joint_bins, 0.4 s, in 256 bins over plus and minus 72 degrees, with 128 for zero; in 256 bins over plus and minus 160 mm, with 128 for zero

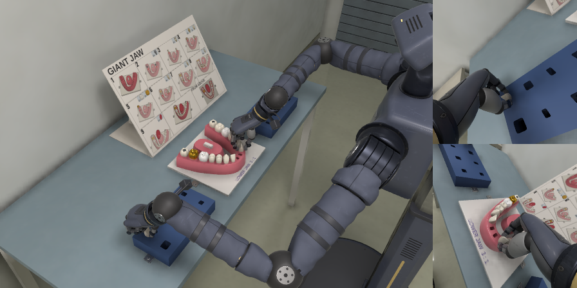R joints 83 15 -95 103 50 -63 60, 493 94 71, 0 0 -100, 79 61 0, 6, tips 16 32 124, 16 60 125, 7 45 63, -11 43 56, -22 42 51. L joints 18 55 4 85 57 -72 -6, 544 534 61, 0 0 -100, -100 -1 0, 6, tips 15 -30 125, 15 -59 127, 6 -43 74, -10 -40 66, -21 -39 60. Torso joints 659. Base. Camera 14 994 1020, 40 -62 -68, -84 -55 1

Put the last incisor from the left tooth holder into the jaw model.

128 128 128 128 128 128 128 34 128 121 129 128 135 129 128 128 128 128 128 128 128 128 128 128 128 128 128 128 128 128 0 129 118 124 130 137 124 128 128 125 128 128 124 129 128 126 128 128 128 128
